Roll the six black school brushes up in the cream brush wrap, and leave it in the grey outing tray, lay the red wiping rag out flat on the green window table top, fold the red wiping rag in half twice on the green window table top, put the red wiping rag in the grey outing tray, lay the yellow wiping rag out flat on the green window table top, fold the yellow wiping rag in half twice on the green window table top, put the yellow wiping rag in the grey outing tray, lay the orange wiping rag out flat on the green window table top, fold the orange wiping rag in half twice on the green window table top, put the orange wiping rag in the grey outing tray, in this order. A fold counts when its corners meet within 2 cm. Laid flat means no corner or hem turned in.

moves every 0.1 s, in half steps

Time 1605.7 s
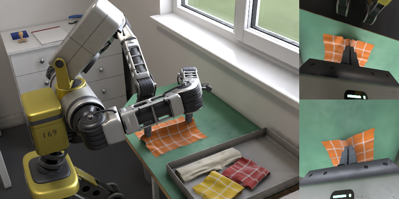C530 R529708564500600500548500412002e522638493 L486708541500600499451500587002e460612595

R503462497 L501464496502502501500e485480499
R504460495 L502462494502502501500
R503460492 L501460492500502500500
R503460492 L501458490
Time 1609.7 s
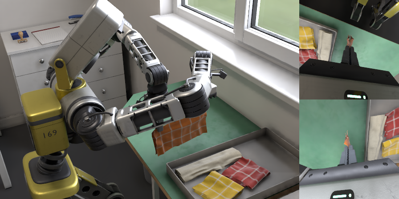C530 R539683541500600499555500417002e523627471 L498683514500600500445500583002e463607573

hold
hold
R500506500 L500504500
R500512500 L500510500
R499516502 L497516501
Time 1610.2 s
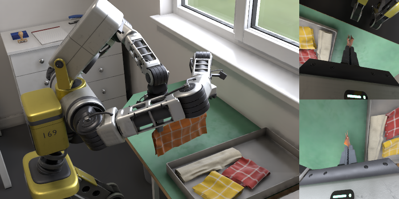C530 R538684541500600500555500417002e523628471 L498684514500600500445500583002e463607573

R498518506 L496518505
R494520511 L492520510
R492520516 L490520516
R488518521499500497500 L487518519498498499500
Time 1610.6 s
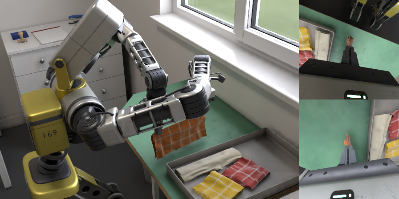C530 R537688543500600499555500417002e524629473 L497688516500600500445500583002e464608575

R485516525 L485516525496500499500
R484514528497500497500 L482514528496500499500
R483514530497500497500 L481514530494500498500
R483514532495500496500 L481512530495500496500e484488535
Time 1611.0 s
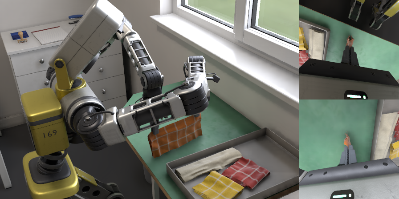C530 R534691549502600497555497417002e523630479 L494691522502600497445503583002e462607582

R483514532493500496500 L481514531493500496500e481488536
R483514532492500493500 L481514531493500496500
R483516530492500493500 L481516530491500497500
R483518530494500494500 L481518530491500497500
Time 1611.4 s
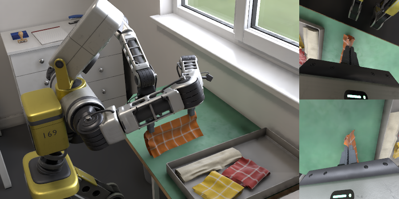C530 R530695555505599491555490417002e521630489 L490694528505600492445510583002e458606589

R483520530493500496500 L481520530491500495500
R481522530491500495500 L481524530492500493500
R484524528490498492500 L484526528490500492500
R484526528488498492500 L485526526487500494500
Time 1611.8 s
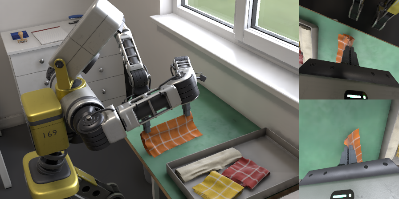C530 R526699561510598485555482418002e518633499 L486699534510598485446518582002e455606597

R485526526488500492500 L485526526487500494500e481500530
R485526525489500490500 L485526526490500492500e483498524
R485524525489500490500 L485524525490500492500e483500524
R486526523488500492500 L486526523487500494500e487504525
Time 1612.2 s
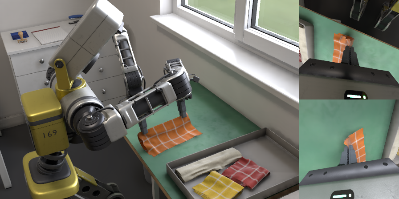C530 R523705567516596476553472420002e513636510 L483705540516596477447528580002e451606603

R488528523490500492500 L486526523487500494500e488516534
R488528523492500493500 L487528521489500494500e493532546
R488530521491500495500 L487528521491500495500e493546552
R488528521491500495500 L487528521491500495500e490552556
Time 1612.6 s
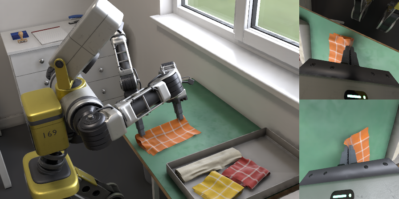C530 R520711572520593469551463422002e507641519 L480711545520593469448537577002e449612612

R489526520494498494500 L487526519493500496500e485556556
R490520518496498494500 L488522517495500496500e484550547
R493516514495500496500 L491518514495500496500e483540537
R494512513 L492512512e485528526
